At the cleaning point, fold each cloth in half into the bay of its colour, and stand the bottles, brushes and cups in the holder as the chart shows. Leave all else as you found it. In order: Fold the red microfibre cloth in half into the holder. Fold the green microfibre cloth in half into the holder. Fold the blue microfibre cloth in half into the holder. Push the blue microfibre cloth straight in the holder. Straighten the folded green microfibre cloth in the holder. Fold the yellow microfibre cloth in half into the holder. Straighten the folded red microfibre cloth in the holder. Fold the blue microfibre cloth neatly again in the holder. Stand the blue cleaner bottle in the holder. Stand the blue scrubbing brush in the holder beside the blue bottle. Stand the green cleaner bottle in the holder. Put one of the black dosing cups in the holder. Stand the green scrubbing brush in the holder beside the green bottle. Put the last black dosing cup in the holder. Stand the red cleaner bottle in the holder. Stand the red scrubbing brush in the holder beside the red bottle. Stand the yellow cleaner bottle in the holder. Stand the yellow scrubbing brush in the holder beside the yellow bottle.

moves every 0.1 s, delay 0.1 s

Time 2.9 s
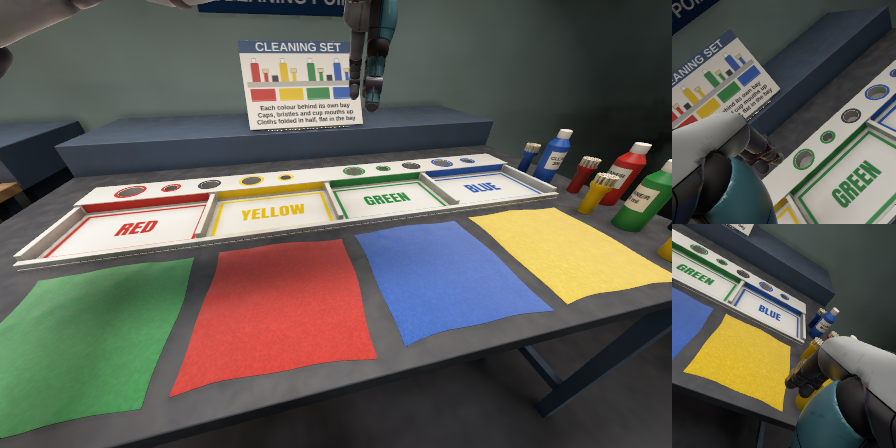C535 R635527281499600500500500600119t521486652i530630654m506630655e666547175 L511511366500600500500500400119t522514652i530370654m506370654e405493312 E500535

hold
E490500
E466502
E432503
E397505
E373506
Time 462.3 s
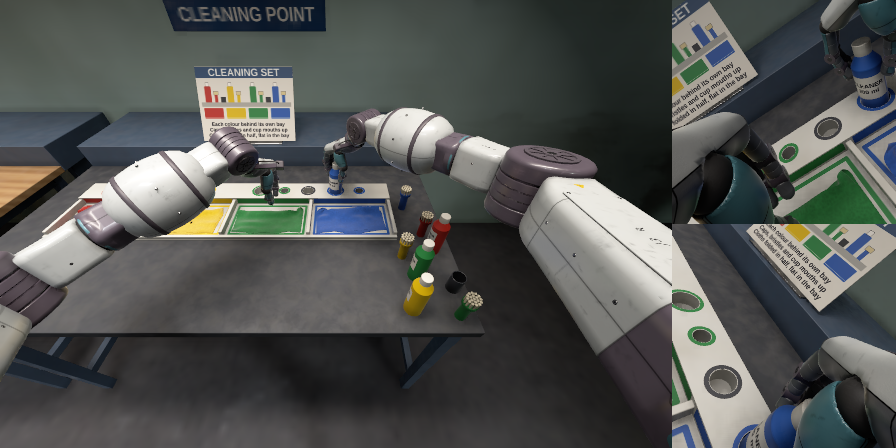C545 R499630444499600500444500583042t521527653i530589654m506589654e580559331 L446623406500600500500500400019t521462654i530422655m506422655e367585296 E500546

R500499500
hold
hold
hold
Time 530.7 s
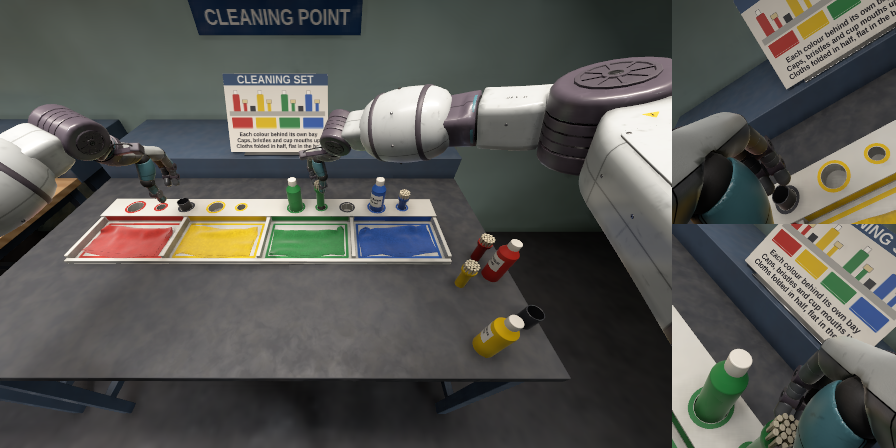C545 R485622419500600500460500592029t522532653i530582654m506580654e586531331 L374606394500600500507500400056t521480653i530404654m505404655e336565261 E500546

R500506500
R500506500
R500505500
R500506500
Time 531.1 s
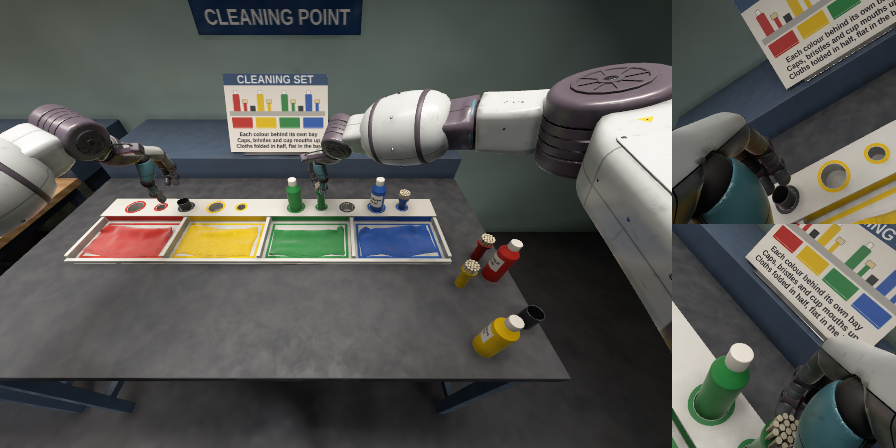C545 R485624419500600500460500592029t522532653i530582654m506580654e586533331 L374606394500600500507500400056t521480653i530404654m505404655e336565261 E500546

R500506500
R500506500
R500506500
R500506500
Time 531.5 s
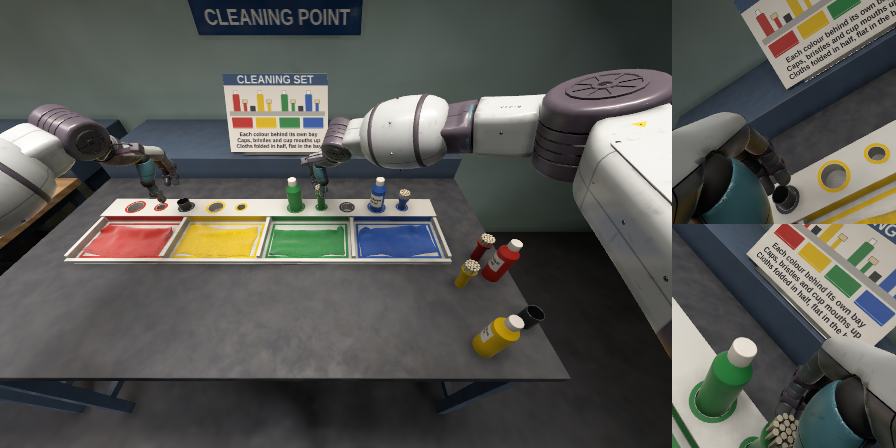C545 R485627419500600500460500592029t522532653i530582654m506580654e585534331 L374606394500600500507500400056t521480653i530404654m505404655e336565261 E500546

R500507500
R500506500e497500501
R500506500
R500505500
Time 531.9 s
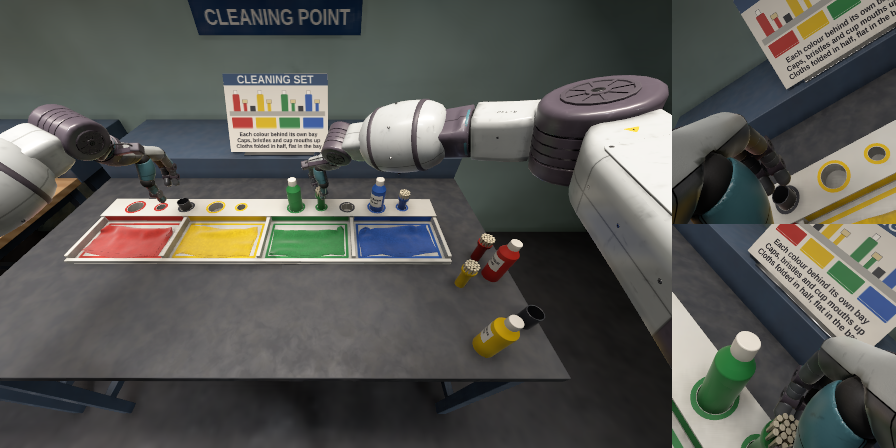C545 R485630419500600500460500592029t522532653i530582654m506580654e585536331 L374606394500600500507500400056t521480653i530404654m505404655e336565261 E500546

R500507499
R500506500
R500506500
R499506500
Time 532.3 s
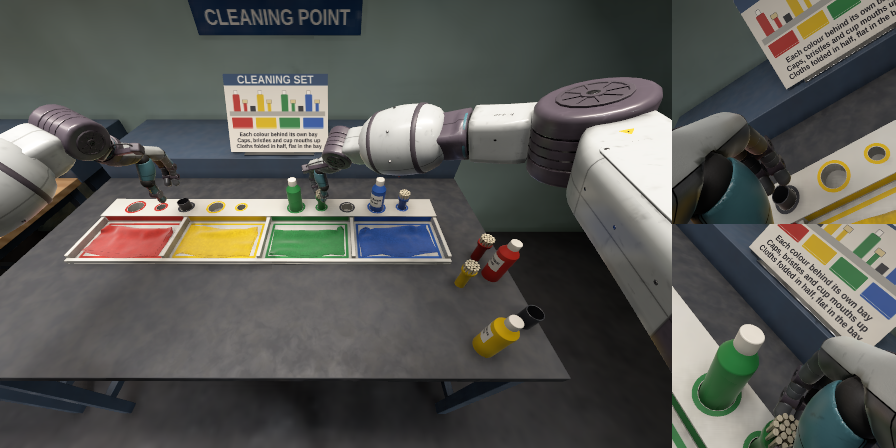C545 R486632419500600500460500592029t522532653i530582654m506580654e584537331 L374606394500600500507500400056t521480653i530404654m505404655e336565261 E500546

R499505500
R500500500
hold
hold
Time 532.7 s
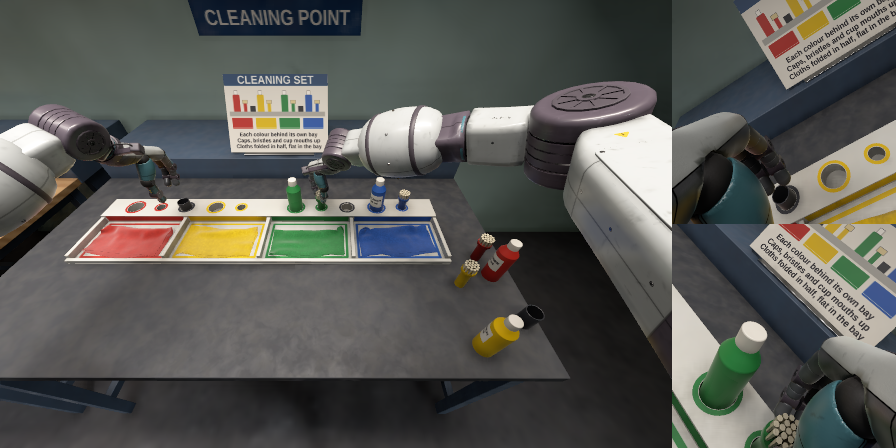C545 R485633419500600500460500592028t522532653i530581654m506580654e584538332 L374606394500600500507500400056t521480653i530404654m505404655e336565261 E500546

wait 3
Rt501509498i500494498m500497499
Rt500503500i500498500m500499500
Rt500499500i500501500m500501500
hold
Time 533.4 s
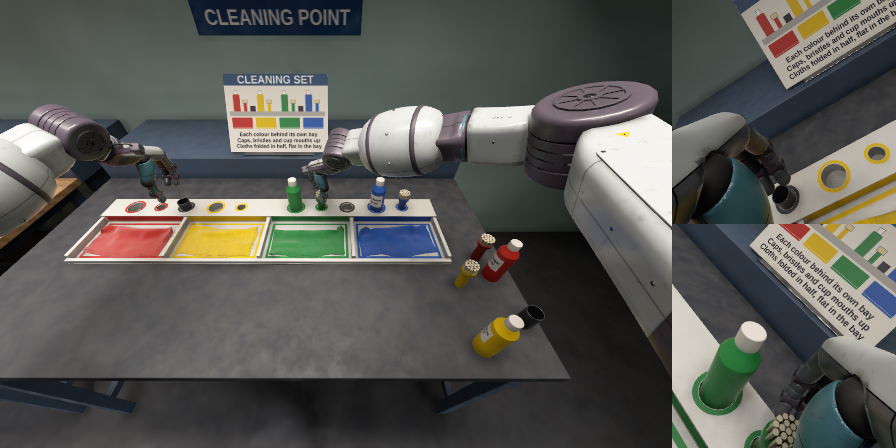C545 R486633419500600500460500592029t522531653i530582654m505580654e584538332 L374606394500600500507500400056t521480653i530404654m505404655e336565261 E500546

Rt500499500i500501500m500501500
Ri500501500m500501500
Rt500497500i500503500m500503500
Rt500493500i500508500m500510500
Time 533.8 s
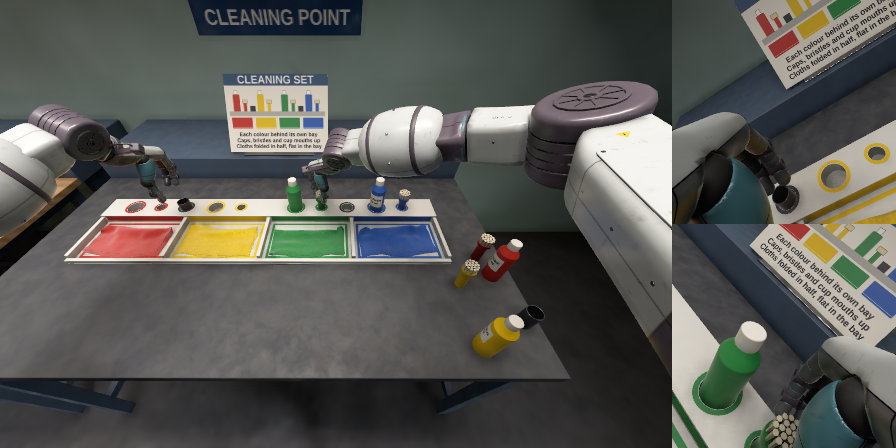C545 R486633419500600500460500592032t521530653i530583654m505581654e584538332 L374606394500600500507500400056t521480653i530404654m505404655e336565261 E500546

Rt500491500i500510500m500512500
Rt500491500i500510500m500512500
Rt500495500
Rt500498500
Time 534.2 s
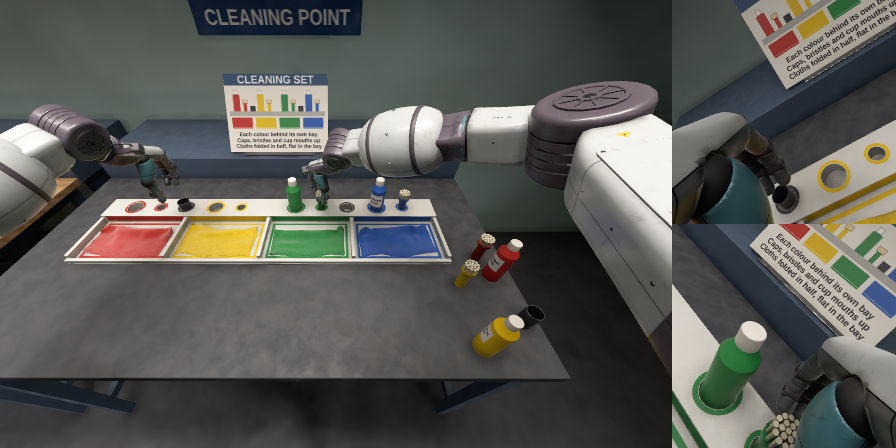C545 R486633419500600500460500592051t521521653i530593655m505593654e584538332 L374606394500600500507500400056t521480653i530404654m505404655e336565261 E500546

hold
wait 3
R500490500
R500479499500501500500
R503466496e509480497
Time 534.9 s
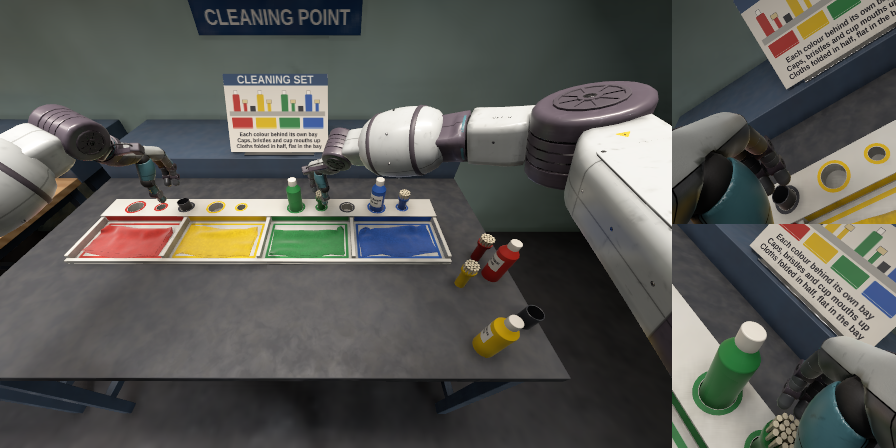C545 R486632419500600500460500592057t521519653i530596655m505597654e584537331 L374606394500600500507500400056t521480653i530404654m505404655e336565261 E500546

R508462491e515475494
R515462486e523475491
R521468481e529479488
R529478476e536483484
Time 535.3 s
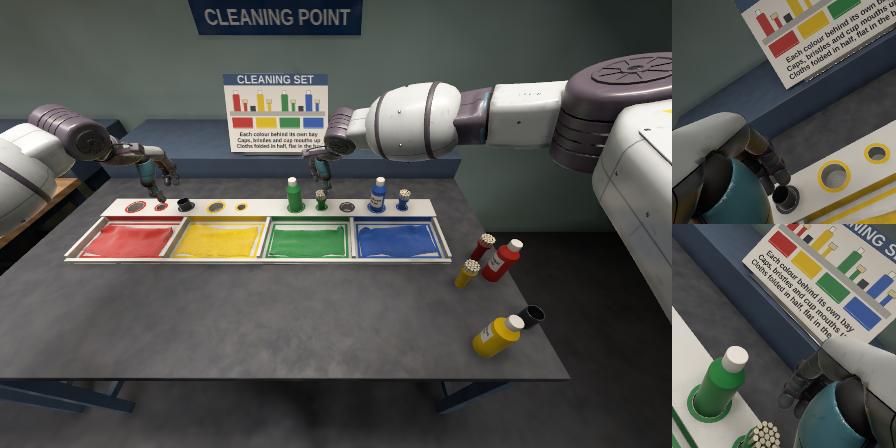C545 R488618416500600500461500592057t521519653i530596655m505597654e590529329 L374606394500600500507500400056t521480653i530404654m505404655e336565261 E500546

R533482473e540485481
R537486471499499500500e541488479
R538489470e543490476
R539489471499499500500e542490474
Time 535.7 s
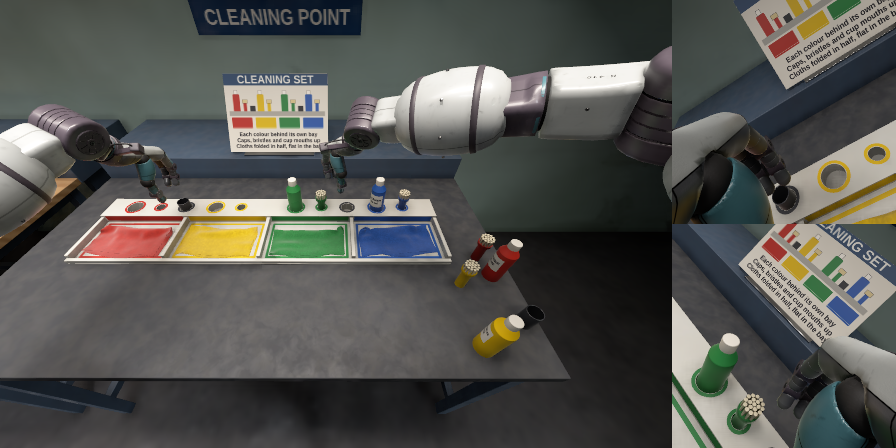C545 R499610407500600501461499592057t521519653i530596655m505597654e606523322 L374606394500600500507500400056t521480653i530404654m505404655e336565261 E500546

R539492469499499500500e541495473
R539495469e541497471
R539496470e539498470
R539499470499499500500e538498468
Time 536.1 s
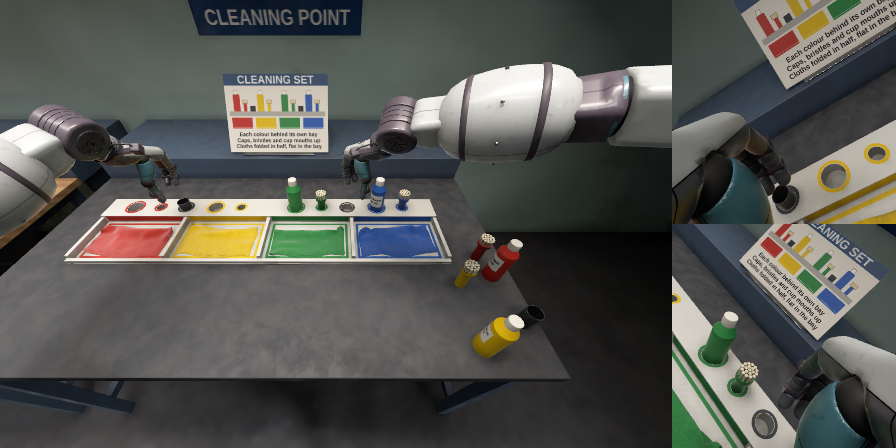C545 R516606393499600501460499592057t521519653i530596655m505597654e622520311 L374606394500600500507500400056t521480653i530404654m505404655e336565261 E500546

R539499470e536499467
R539500469
R539501468
R539500469
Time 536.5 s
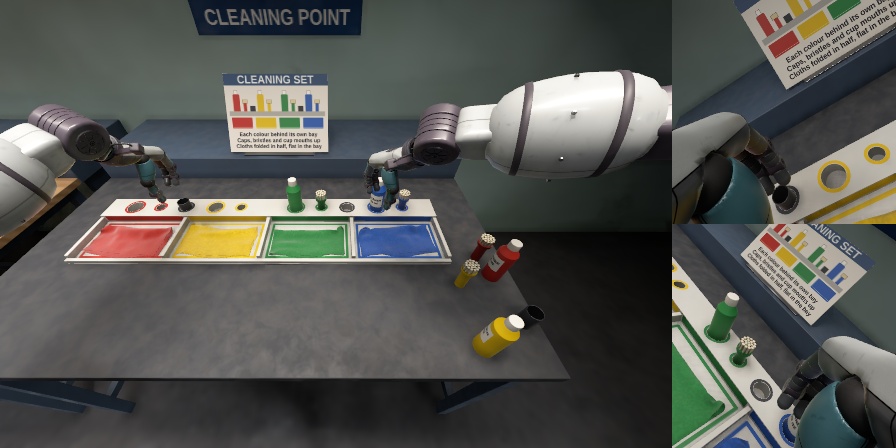C545 R531606381499600501459499591057t521519653i530596655m505597654e637520297 L374606394500600500507500400056t521480653i530404654m505404655e336565261 E500546

R539500470e531503460
R539500470499499499500e529503459
R539499469e530505455
R539503468e530510452
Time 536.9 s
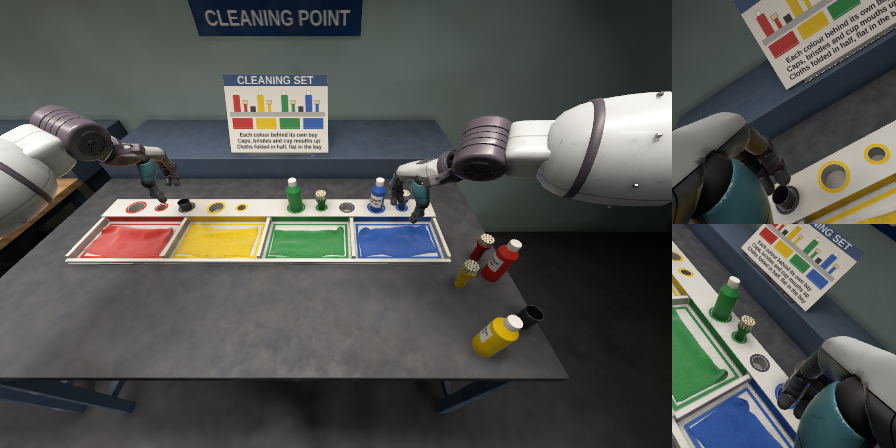C545 R547606369499600501459499591057t521519653i530596655m505597654e651523281 L374606394500600500507500400056t521480653i530404654m505404655e336565261 E500546

R539499470e528510450
R539497470e524509449
R540501468
R539499470
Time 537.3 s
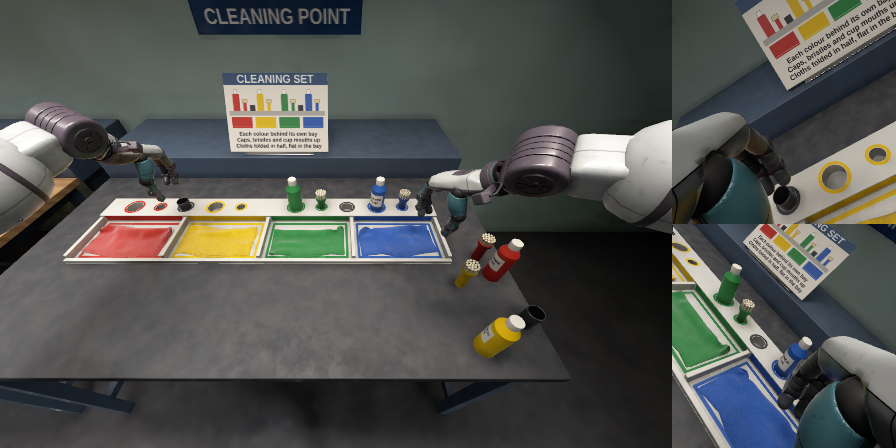C545 R562605355500600500458500591057t521519653i530596655m505597654e661526260 L374606394500600500507500400056t521480653i530404654m505404655e336565261 E500546

R539500470499499500500i500501500
R539500470
R539500469
R539500469
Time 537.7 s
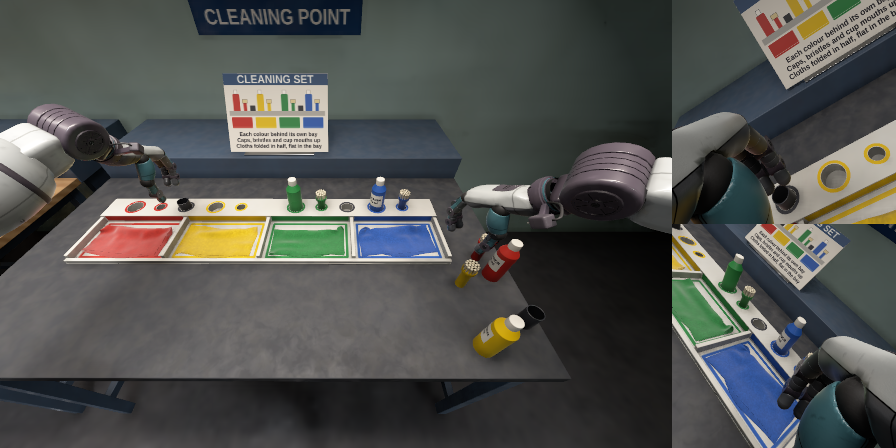C545 R578605343499600500457499590057t521519653i530597654m505597654e669534237 L374606394500600500507500400056t521480653i530404654m505404655e336565261 E500546

R539500469t500499500m500501500
R539502470
R539505471e497523445
R538509473e495522448
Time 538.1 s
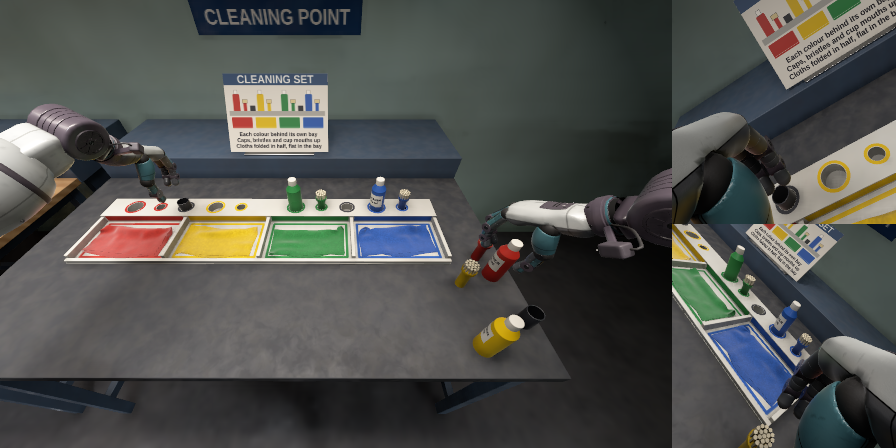C545 R593605331499600500457499591058t521519653i530597654m505597654e670543213 L374606394500600500507500400056t521480653i530404654m505404655e336565261 E500546

R538513475i500501500e492520455
R537520478499499499500e492517460
R536524480
R531530483
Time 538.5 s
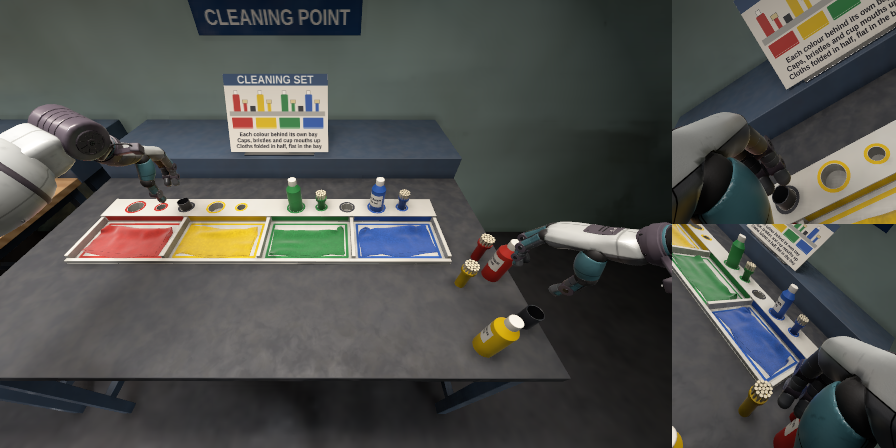C545 R608610320499600500457499590058t521519653i530597654m505597654e667552193 L374606394500600500507500400056t521480653i530404654m505404655e336565261 E500546

R526532486t500499500m500501500
R518531491e496504488
R511525495
R505514499
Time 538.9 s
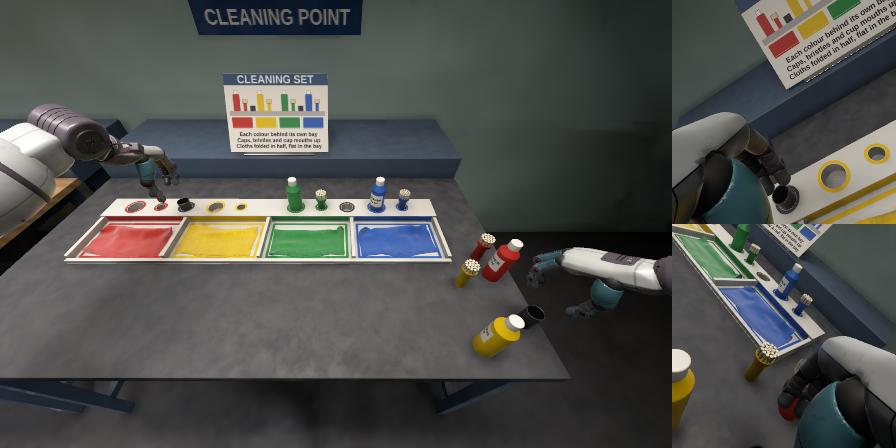C545 R619623314500600500457500590059t521518653i530598654m505598654e665554184 L374606394500600500507500400056t521480653i530404654m505404655e336565261 E500546

hold
hold
hold
hold
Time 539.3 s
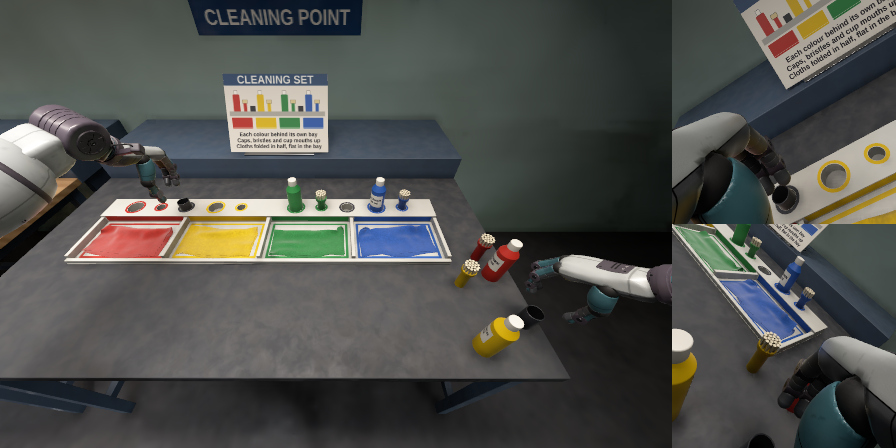C545 R620626314500600500457500590060t521518653i530598654m505598654e665555184 L374606394500600500507500400056t521480653i530404654m505404655e336565261 E500546

R500501500
R500503500
R500505500
R500506500
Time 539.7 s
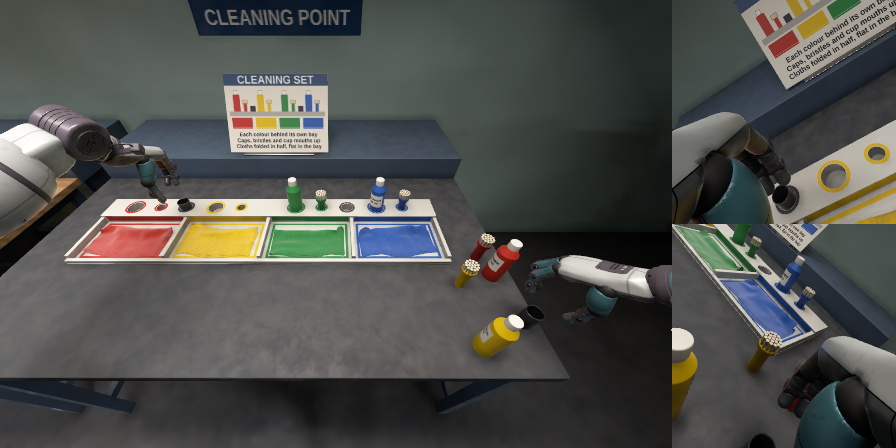C545 R620627314500600500457500590060t521518653i530598654m505598654e665554184 L374606394500600500507500400056t521480653i530404654m505404655e336565261 E500546

R500506500
R500506500
R500506500
R500506500
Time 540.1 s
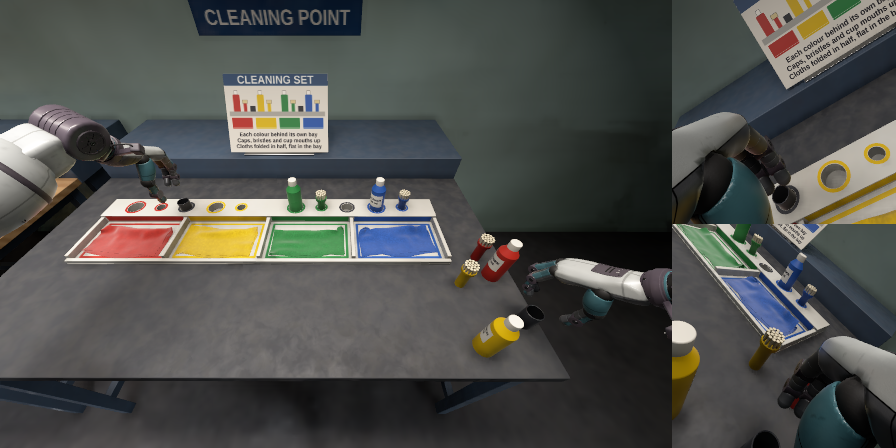C545 R620630314500600500457500590060t521518653i530598654m505598654e665554184 L374606394500600500507500400056t521480653i530404654m505404655e336565261 E500546

R500506500
R500506500
R500506500
R500506500
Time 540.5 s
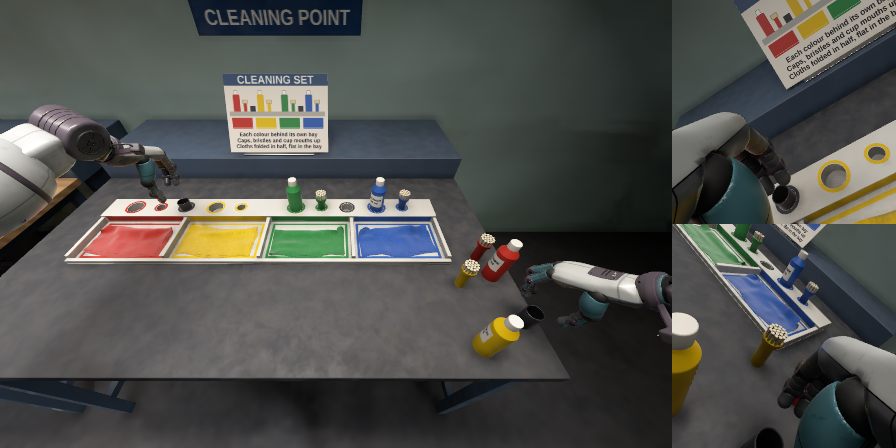C545 R620632314500600500457500590060t521518653i530598654m505598654e665554185 L374606394500600500507500400056t521480653i530404654m505404655e336565261 E500546

R500506500
R500506500
R500506500
R500506500
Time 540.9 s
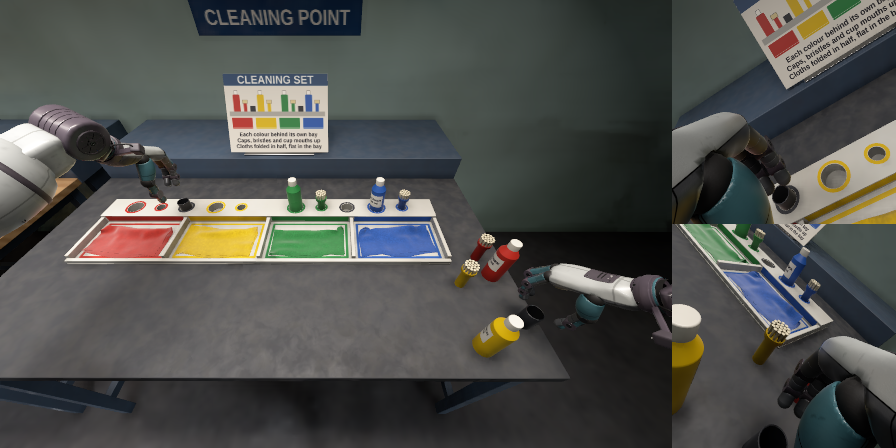C545 R620634314500600500457500590060t521518653i530598654m505598654e665553186 L374606394500600500507500400056t521480653i530404654m505404655e336565261 E500546

R500506500e502493503
R500506500e502492505
R500506500e502493503
R500506501e501497504
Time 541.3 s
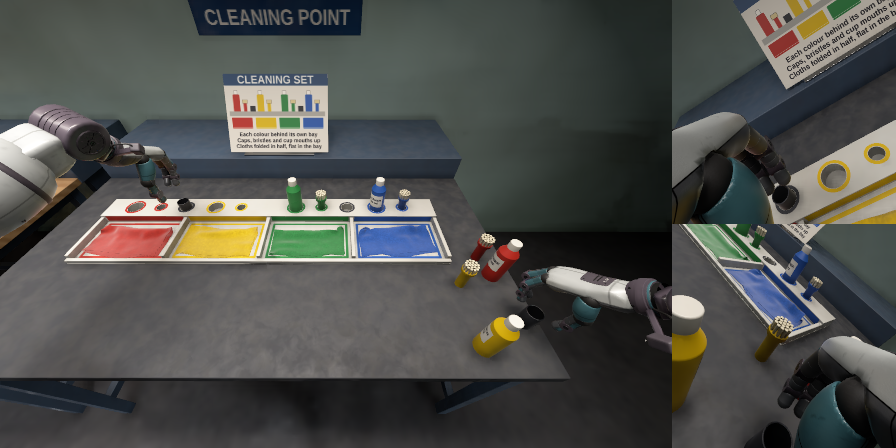C545 R620637314500600500457500590060t521518653i530598654m505598654e666551187 L374606394500600500507500400056t521480653i530404654m505404655e336565261 E500546

R500507500e501497505
R500506500e501496505
R500507499e501496505
R500505501e502494503
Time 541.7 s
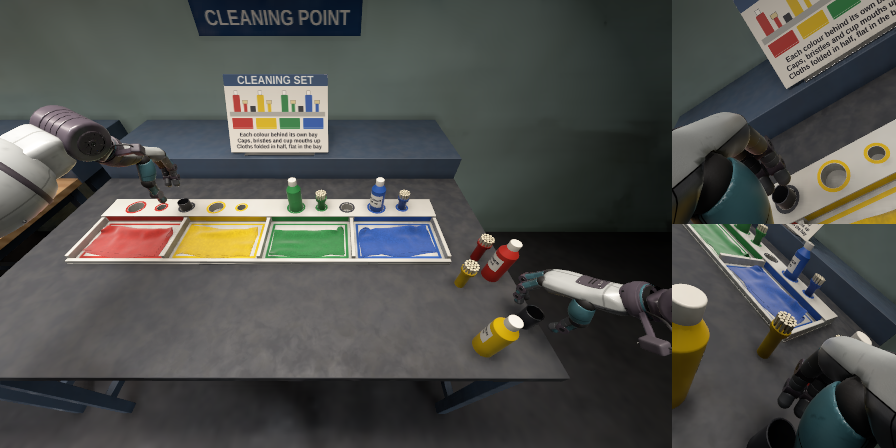C545 R620640314500600500457500590060t521518653i530598654m505598654e666550189 L374607394500600500507500400056t521480653i530404654m505404655e336565261 E500546

R500506500e501496505
R500507500e501498503
R500506500e501498503
R500506500
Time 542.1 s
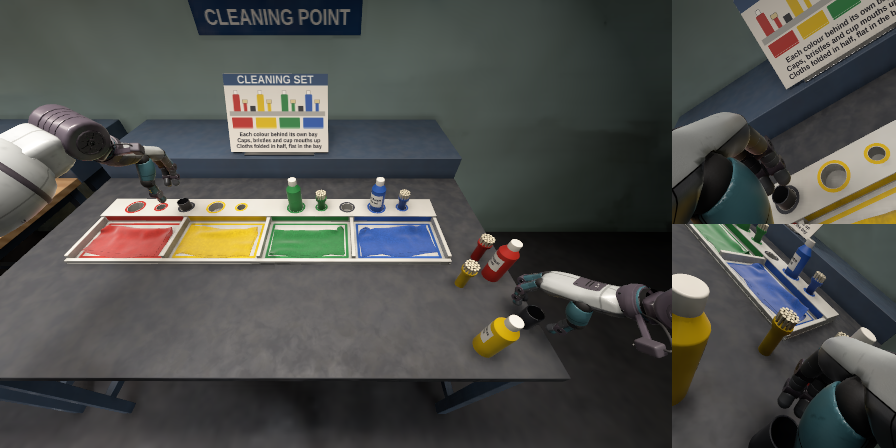C545 R621642314500600500457500590060t521518653i530598654m505598654e667548190 L374606394500600500507500400056t521480653i530404654m505404655e336565261 E500546

R500506500
hold
hold
hold
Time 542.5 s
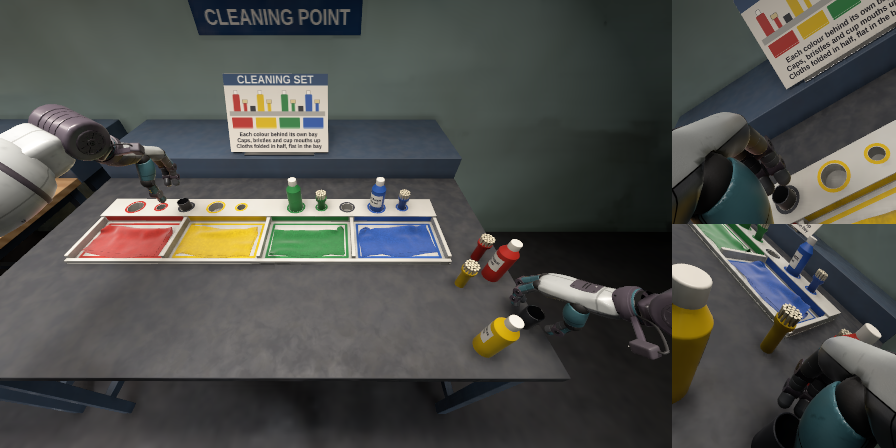C545 R620644314500600500457500590060t521518653i530598654m505598654e667547191 L374606394500600500507500400056t521480653i530404654m505404655e336565261 E500546

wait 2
Rt500504500i500497500m500497500
Rt500507500i500493500m500493500
Rt500511500i500490500m500490500
Rt500511500i500489500m500489500
Rt500511500i500489500m500489500
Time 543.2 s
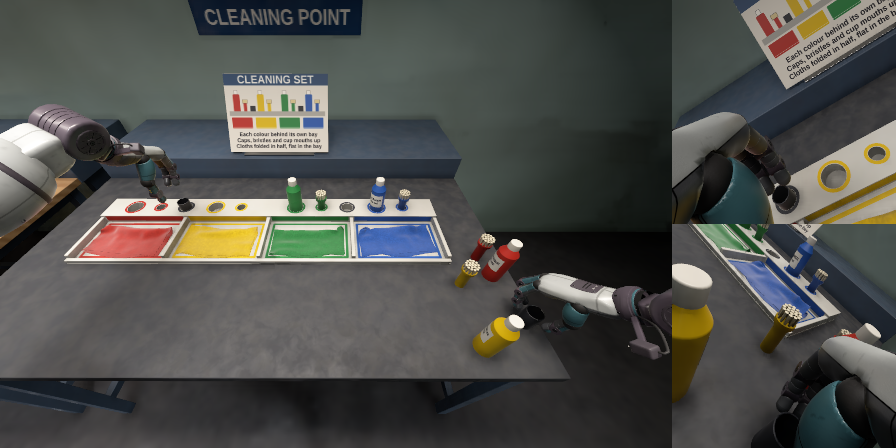C545 R620644314500600500457500590044t521526653i530590655m505590654e667547191 L374606394500600500507500400056t521480653i530404654m505404655e336565261 E500546

Rt500500499i500499500m500499500
Rt501503499i500498499m500500499
Rt501508498i499496499m501499499
Rt501511498i499492498m501496499
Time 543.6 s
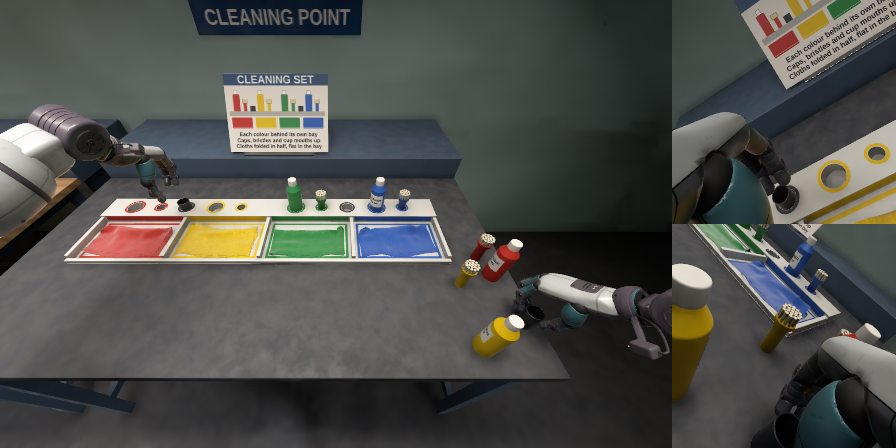C545 R620644314500600500457500590035t521530653i530585654m505586654e667547191 L374606394500600500507500400056t521480653i530404654m505404655e336565261 E500546

hold
Rt500510498i500492498m500496499
hold
hold
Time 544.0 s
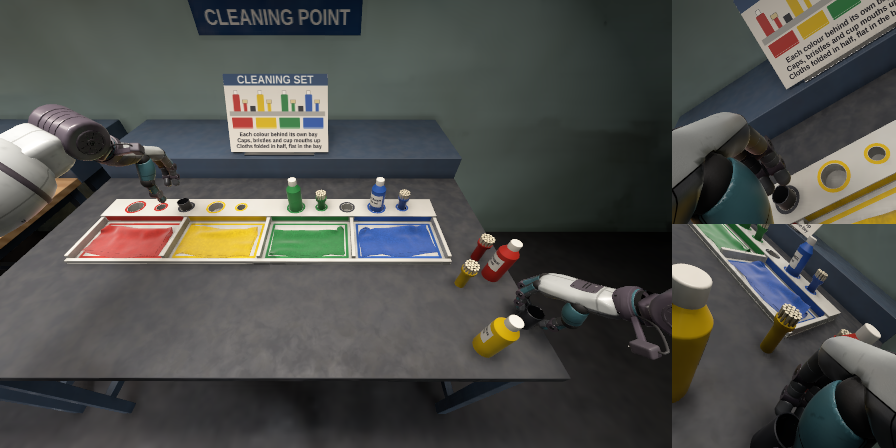C545 R620644314500600500457500590032t521532653i530584654m506584654e667547191 L374606394500600500507500400056t521480653i530404654m505404655e336565261 E500546

Rt501510498
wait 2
R500491500500500501500
R499480500
R498466500
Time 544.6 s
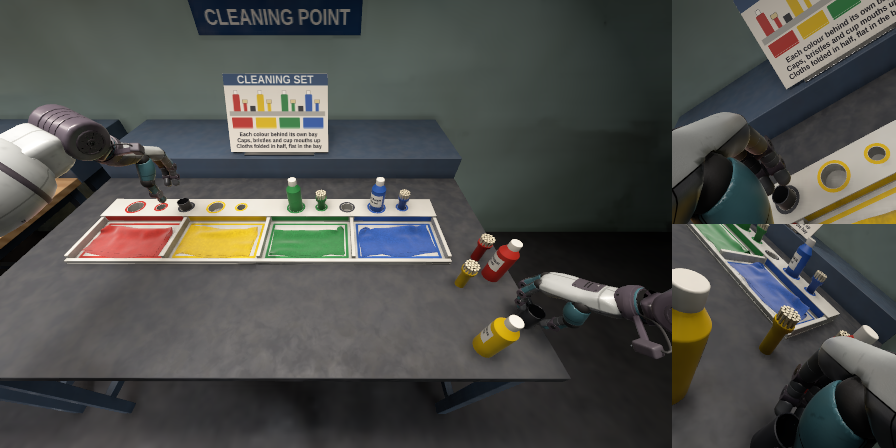C545 R621641314499600500457500590032t521532653i530584654m506584654e667547191 L374606394500600500507500400056t521480653i530404654m505404655e336565261 E500546

R497458501e497503487
R494454502e497506490
R489455504e499504497
R483458507e501501507
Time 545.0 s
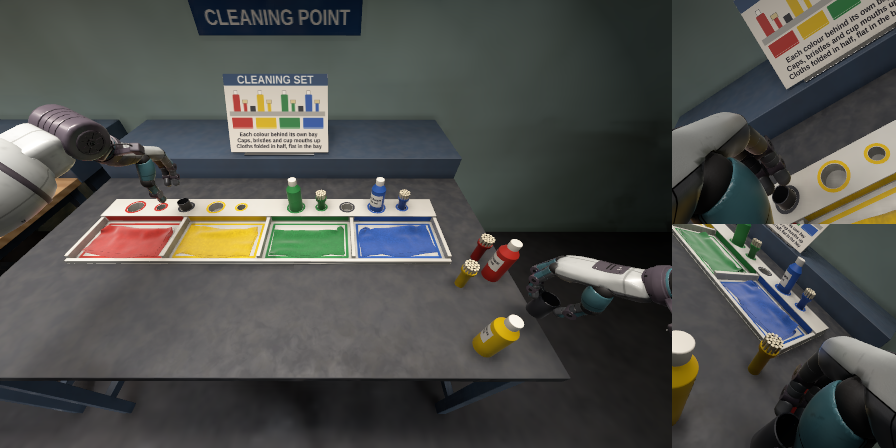C545 R619625315499600500457499590032t521532653i530584654m506584654e666548186 L374606394500600500507500400056t521480653i530404654m505404655e336565261 E500546

R478463510
R472470513
R466478515500500500500
R461485517500501500500
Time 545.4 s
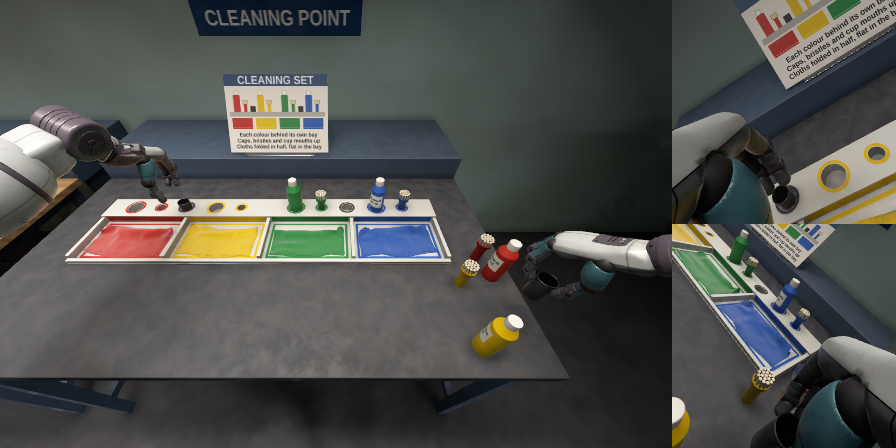C545 R609611319499600500457500590032t521532653i530584654m506584654e667548191 L374606394500600500507500400056t521480653i530404654m505404655e336565261 E500546

R458490518500501500500
R457493521500501500500
R457496523
R459499525501501500500
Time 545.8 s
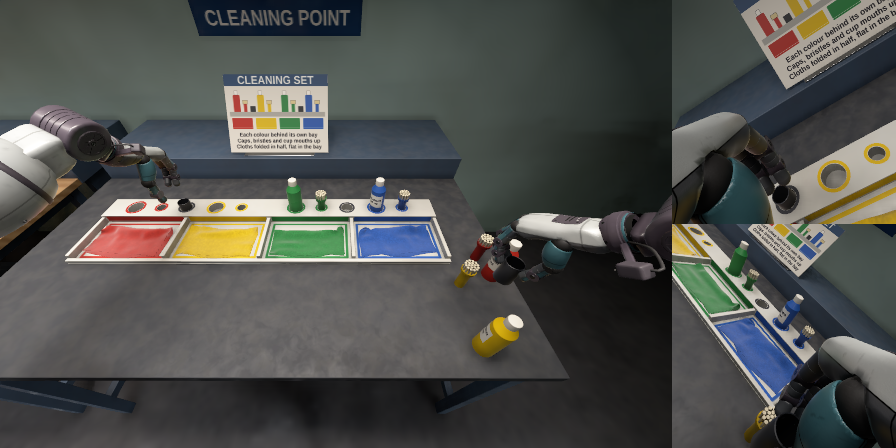C545 R595608326500600500458500591032t521532653i530584654m506584654e670543207 L374606394500600500507500400056t521480653i530404654m505404655e336565261 E500546

R460501526501502500500
R461502528
R462504530
R463505531501501501500e488488559
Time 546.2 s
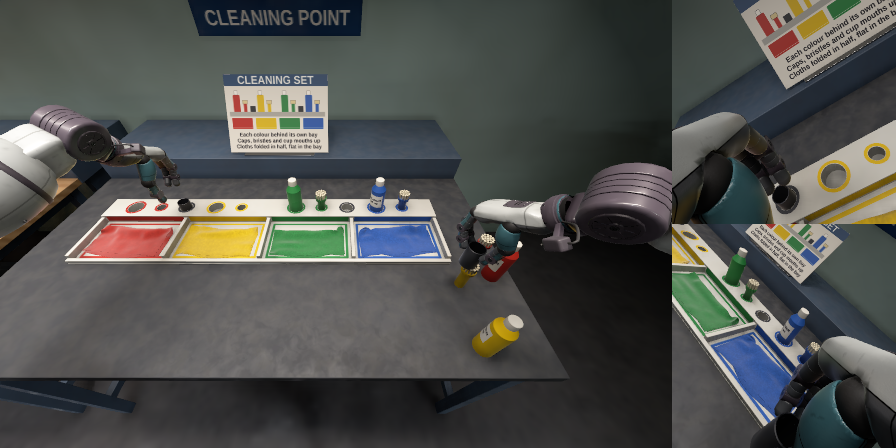C545 R577608338500600500460500592032t521532653i530584654m506584654e670538231 L374606394500600500507500400056t521480653i530404654m505404655e336565261 E500546

R462505531501502501500e485486559
R462504531e482487558
R462505530500501500500e480491556
R463504530501501500500
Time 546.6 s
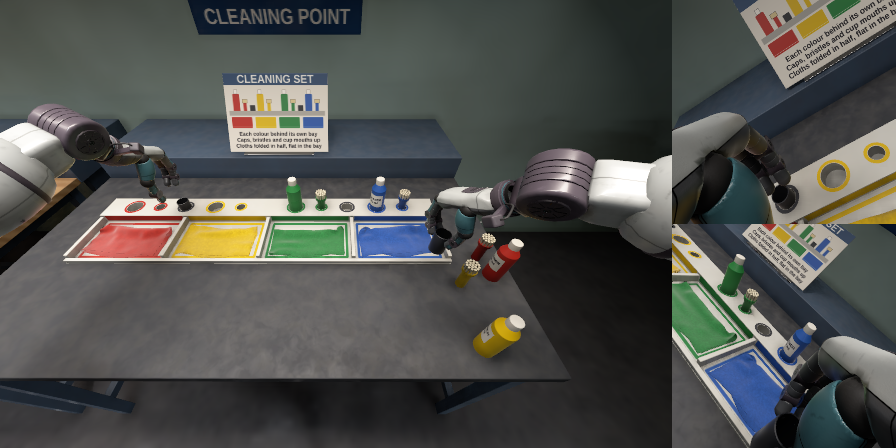C545 R561609350499600500461500592032t521532653i530584654m506584654e664532254 L374606394500600500507500400056t521480653i530404654m505404655e336564261 E500546

R463504530501502500500
R463505530
R462505530
R462506530500501500500e470498545
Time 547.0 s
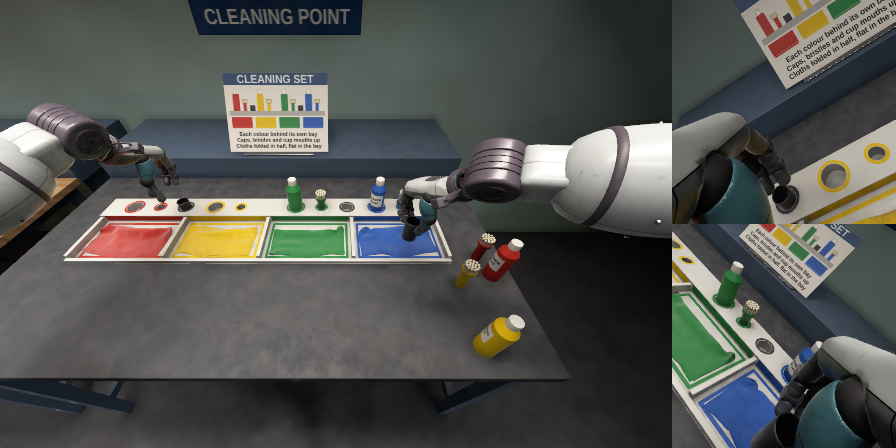C545 R547611362500600500463500593032t521532653i530584654m506584654e654530276 L374605394500600500507500400056t521480653i530404654m505404655e336565261 E500546

R463505530501502500500e468498543
R463504530501502500500e468499540
R463507529e467502538
R462504531501501501500e464502537
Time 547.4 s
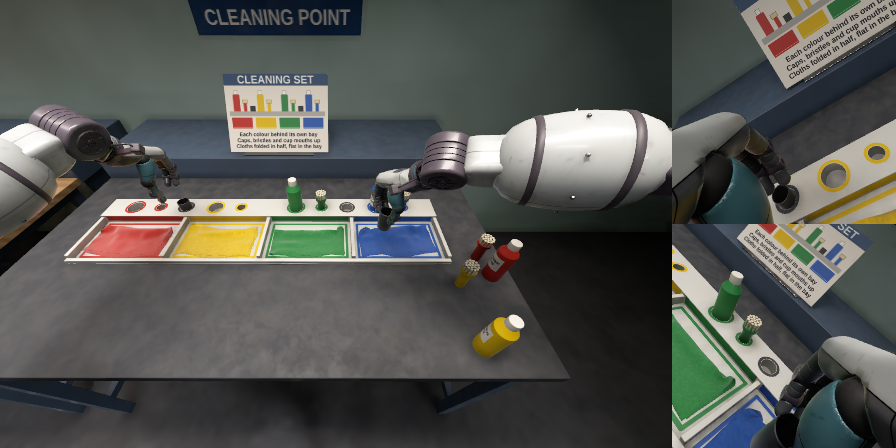C545 R532614374500600499465501594032t521532653i530584654m506584654e642530294 L374606394500600500507500400056t521480653i530404654m505404655e336565261 E500546

R463504531501502501500e464502534
R465506531
R469506533501501500500
R475509536501501500500
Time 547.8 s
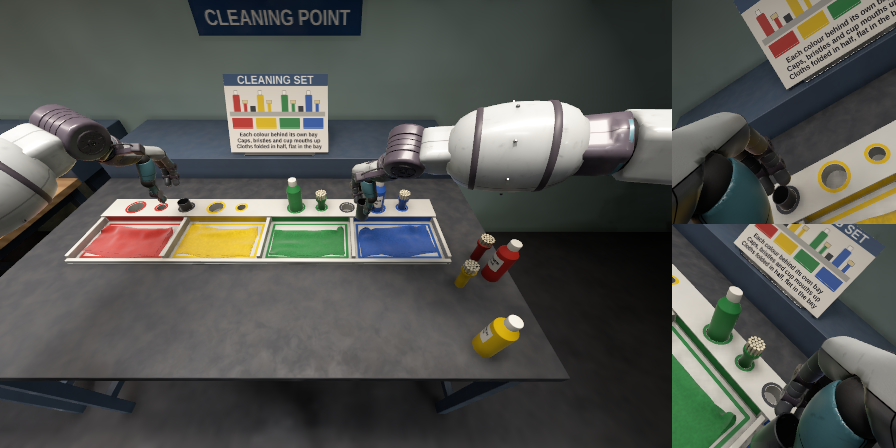C545 R517616387499600500467500594032t521532653i530584654m506584654e627531308 L374606394500600500508500400056t521480653i530404654m505404655e336565261 E500546

R482510539501502500500e470506522
R489511543e472506519
R493512544501502500500e473507517
R496516543e476511514
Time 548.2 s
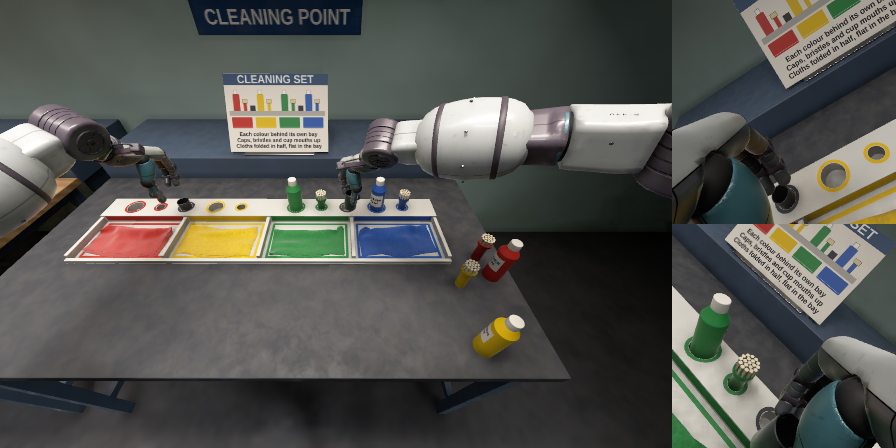C545 R510620403500600499469501595032t521532653i530584654m506584654e615533318 L374606394500600500507500400056t521480653i530404654m505404655e336565261 E500546

R498520539e477514513
R499522530501501500500e481515510
R500519519e488512506
R501513508
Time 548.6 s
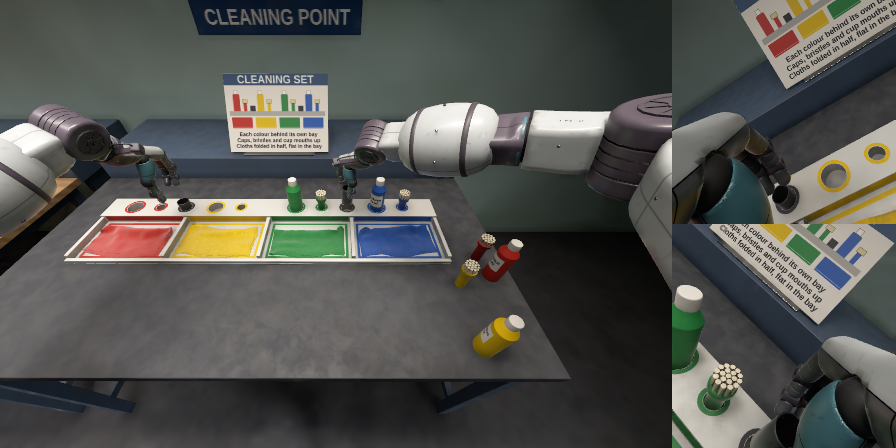C545 R509628417500600499471500596032t521532653i530584654m506584654e605538323 L374606394500600500507500400056t521480653i530404654m505404655e336565261 E500546

hold
hold
hold
hold
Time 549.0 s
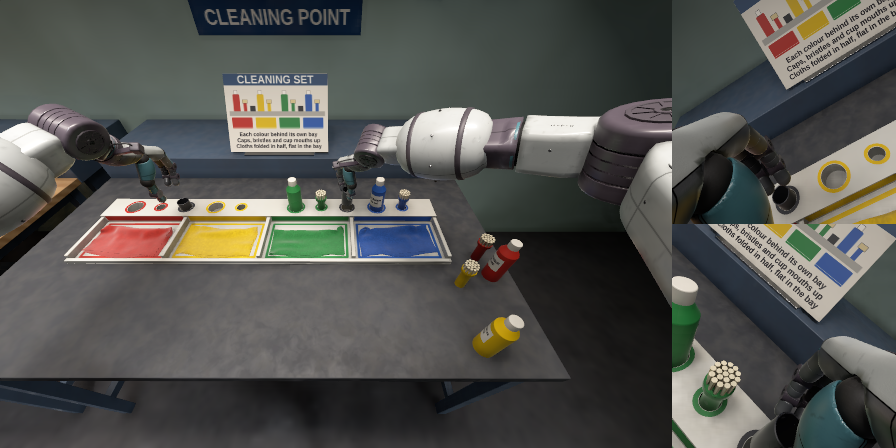C545 R509630419500600500471500596032t521532653i530584654m506584654e603540324 L374606394500600500507500400056t521480653i530404654m505404655e336565261 E500546

R500502500
R501504500
R501506499
R501506498
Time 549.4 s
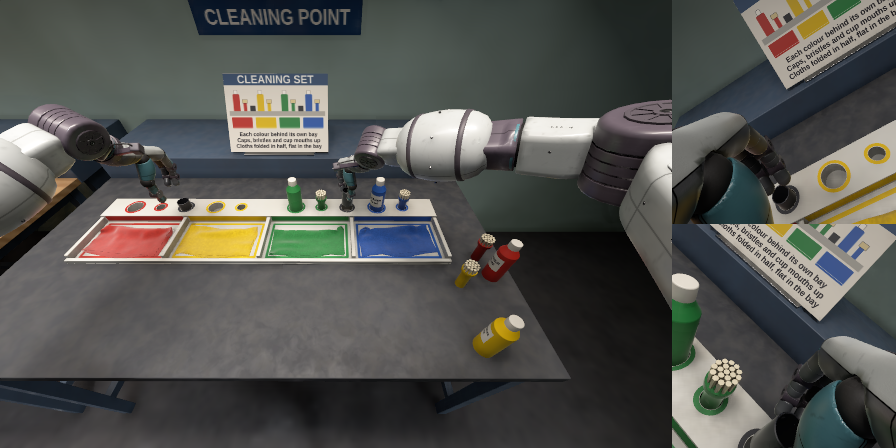C545 R509631418500600500471500596032t521532653i530584654m506584654e603540324 L374606394500600500507500400056t521480653i530404654m505404655e336565261 E500546

R500506499
R500506500
R500506500
R500506500
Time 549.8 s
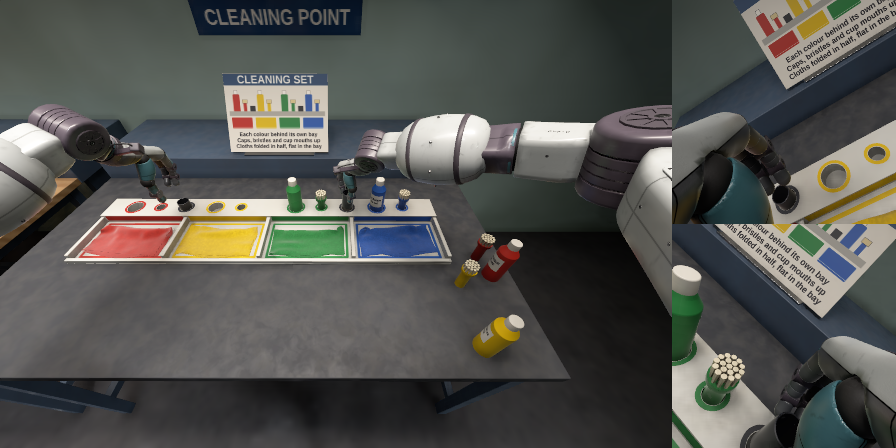C545 R509633418500600500471500596032t521532653i530584654m506584654e603542324 L374606394500600500507500400056t521480653i530404654m505404655e336565261 E500546

R500506500
R500506500
R500506500
R500506500
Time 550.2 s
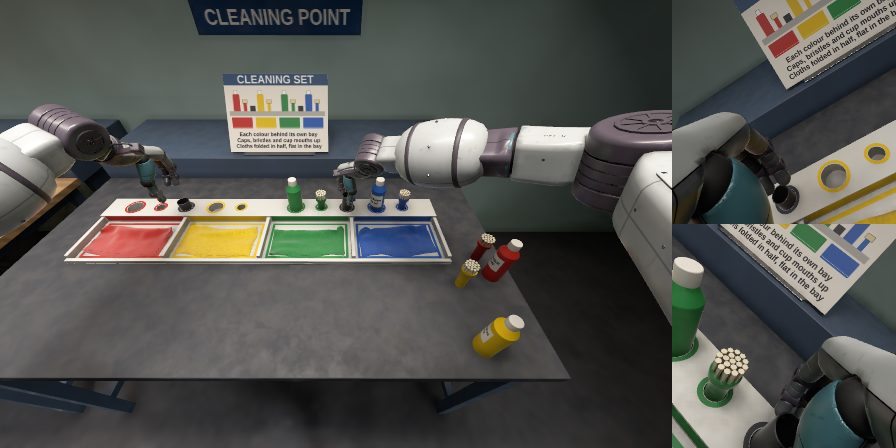C545 R509636418500600500471500596032t521532653i530584654m506584654e603543324 L374606394500600500507500400056t521480653i530404654m505404655e336565261 E500546

R500507500
R500507500
R500506500
R500506500
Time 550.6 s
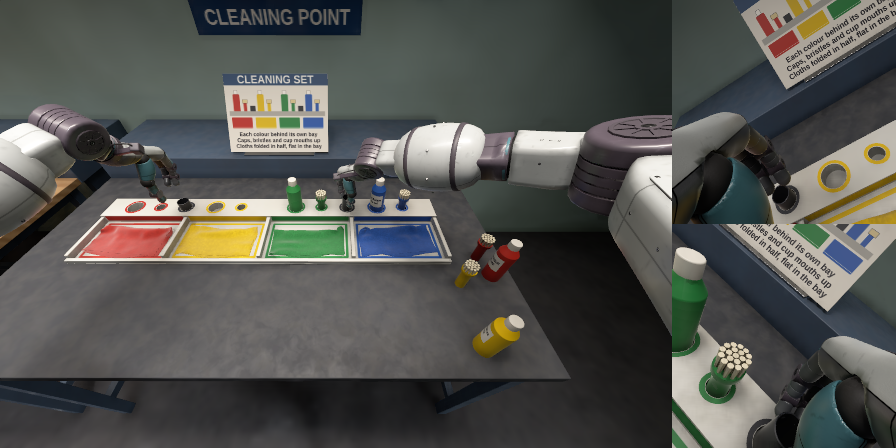C545 R509638418500600500471500596032t521532653i530584654m506584654e603545324 L374606394500600500507500400056t521480653i530404654m505404655e336565261 E500546

R500506500e498500501
R500506500
R500505500
R500506500
